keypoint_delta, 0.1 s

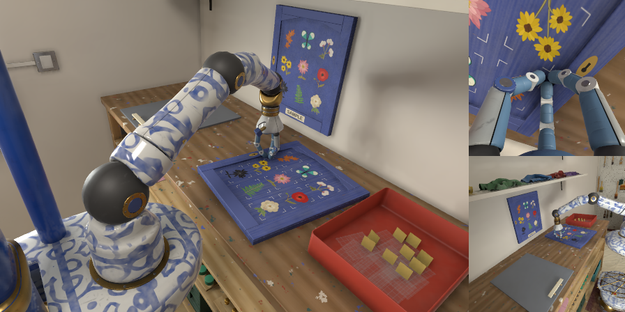R 141 563 918, 5 99 -10, -49 11 87, 6, tips 0 -11 146, 9 5 146, -10 5 146. Base. Camera 593, 2 53 85, 100 -3 0

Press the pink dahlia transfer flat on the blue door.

R496500503503500496499501503t500500500i500500500m499501500 B500500500
